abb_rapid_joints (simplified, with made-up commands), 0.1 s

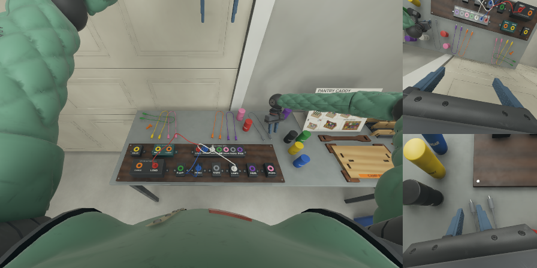R joints 79 53 -115 83 96 -82 16, 698 -487 60, -46 -11 -88, -23 97 0, 29. L joints 102 16 -82 80 -81 103 -115, 840 -70 634, 0 0 -100, 0 100 0, 110. Torso joints 867. Base. Head 0 54. Camera 141 -5 816, 58 0 -82, 0 -100 0
T_ROB_R: MoveAbsJ [79.3,52.8,-115.2,82.9,95.8,-82.2,16.4], v10, fine, tool0;
T_ROB_R: g_MoveTo 29.4;
T_ROB_L: MoveAbsJ [102.0,16.4,-81.9,79.7,-81.0,102.9,-114.8], v10, fine, tool0;
T_ROB_L: g_MoveTo 110.0;
Set_torso [867.3];
Set_base [0.0,0.0,0.0];
Set_head [0.1,54.1];

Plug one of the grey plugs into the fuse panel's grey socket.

T_ROB_R: MoveAbsJ [79.0,52.7,-115.1,82.8,95.9,-82.0,16.6], v20, fine, tool0;
T_ROB_L: MoveAbsJ [102.0,16.3,-81.9,79.6,-81.0,102.9,-114.9], v10, fine, tool0;
Set_base [-0.1,0.0,0.0];
Set_head [0.0,54.0];
